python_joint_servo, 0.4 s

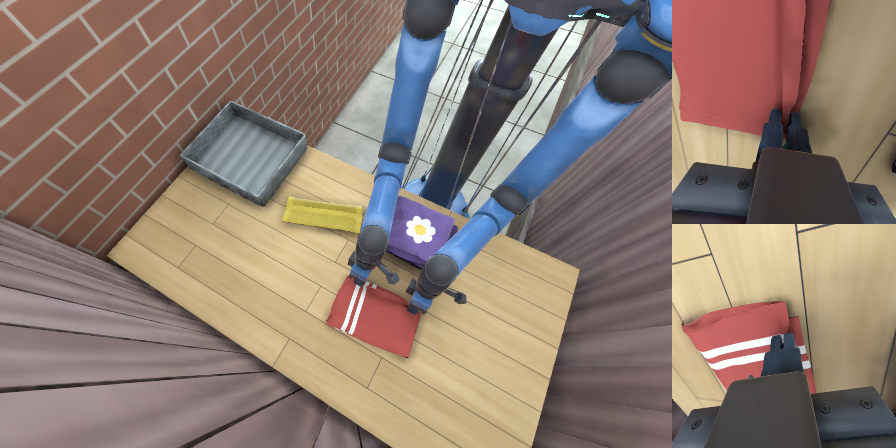R joints -14 20 87 -3 -94 103, 592 -101 34, 24 0 -97, -97 0 -24, 2. L joints -18 18 87 -5 -90 -73, 581 77 18, 27 0 -96, -96 0 -27, 9. Torso joints 658. Base. Camera 821 -20 977, -35 -23 -91, -50 87 -3
right.servo_j([-0.246, 0.350, 1.516, -0.059, -1.634, 1.806])
right.gripper.move(0.002)
left.servo_j([-0.306, 0.313, 1.515, -0.085, -1.571, -1.274])
left.gripper.move(0.009)
torso.move(0.658)
base.move(0.000, 0.000, 0.000)

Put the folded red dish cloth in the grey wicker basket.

right.servo_j([-0.244, 0.382, 1.454, -0.042, -1.682, 1.806])
right.gripper.move(0.000)
left.servo_j([-0.306, 0.313, 1.512, -0.085, -1.570, -1.274])
left.gripper.move(0.005)
